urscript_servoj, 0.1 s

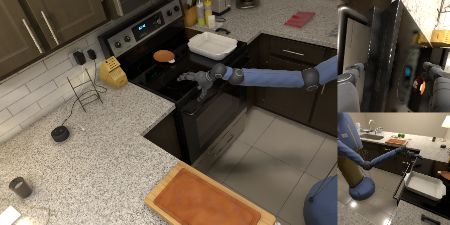R joints 43 -9 -45 74 17 -71 22, 1012 266 608, 74 13 -66, 65 11 75, 152, tips 0 -90 176, 15 86 178, -15 86 178. Torso joints 718. Camera 112 1193 1611, 58 -46 -67, -73 -67 -16
servoj([0.7489, -0.1623, -0.7879, 1.2951, 0.2927, -1.2341, 0.3852])
rq_move(0)
set_thumb([0.000, -0.090, 0.176])
set_index([0.015, 0.086, 0.178])
set_middle([-0.015, 0.086, 0.178])
set_torso([0.718])

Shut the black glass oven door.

servoj([0.7490, -0.1614, -0.7910, 1.2965, 0.2944, -1.2328, 0.3854])
rq_move(3)
set_thumb([0.000, -0.086, 0.177])
